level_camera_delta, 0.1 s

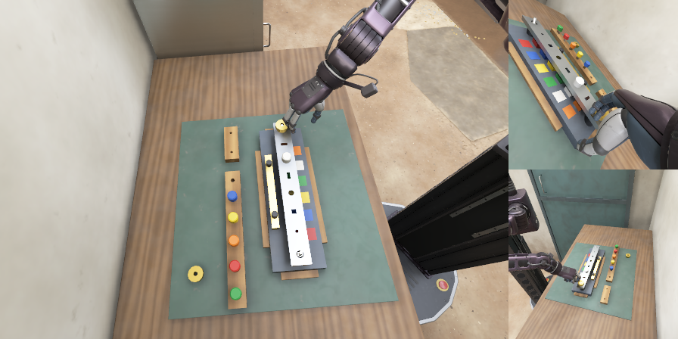R 100 515 390, 0 100 0, -92 0 -39, 42, tips 13 10 105, 20 68 105, 5 63 105, -9 34 55, -18 33 49. Base. Camera 599, -3 89 46, 100 3 0

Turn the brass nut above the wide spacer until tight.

R482502492500500499504t500500500i500500500m501507501r500500500l500500500 B500500500
